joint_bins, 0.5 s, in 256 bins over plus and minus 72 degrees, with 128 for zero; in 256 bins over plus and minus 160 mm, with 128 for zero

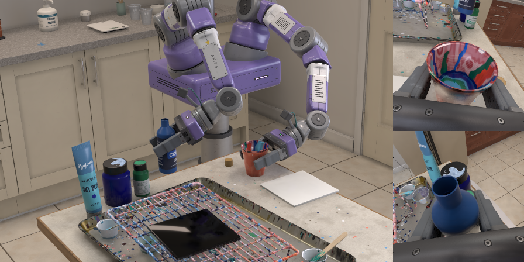R joints 13 57 -11 81 -77 78 -37, 441 -505 142, -34 -82 -45, -92 38 0, 50. L joints -1 98 23 49 41 53 52, 500 -236 49, -17 -95 -26, -98 17 0, 74. Torso joints 383. Camera 1818 -1295 819, -77 51 -37, 57 82 -4

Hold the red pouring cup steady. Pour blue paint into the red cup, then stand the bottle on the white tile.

116 105 127 167 90 109 133 125 128 128 128 128 128 128 128 198 128
